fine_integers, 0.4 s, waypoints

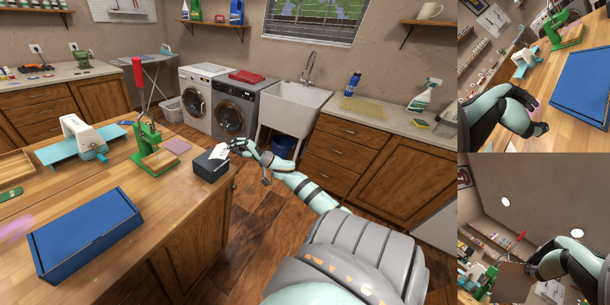R 420 -454 177, 85 43 -29, 31 3 95, 0, tips 12 35 104, 17 43 105, 4 43 105. L 546 144 179, 0 0 -100, -92 39 0, 32, tips 13 -17 105, 18 -62 105, 3 -62 106. Base. Head -47 35. Camera 93 -66 553, 52 -60 -62, -73 -68 6
41967,-45384,17710,12255,17669,13979,0,1245,3520,10366,1742,4328,10523,352,4296,10462,54630,14384,17859,-17362,26158,67,3211,1280,-1715,10464,1784,-6175,10531,306,-6196,10551,0,0,0,-8171,6093

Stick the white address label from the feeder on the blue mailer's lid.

44180,-36848,17693,12412,17669,13781,0,1345,4020,10267,1725,3889,10355,359,4279,10380,54672,14483,17821,-17365,26164,60,3227,1312,-1677,10500,1781,-6177,10528,308,-6199,10547,-6,-1,-1,-8165,6094
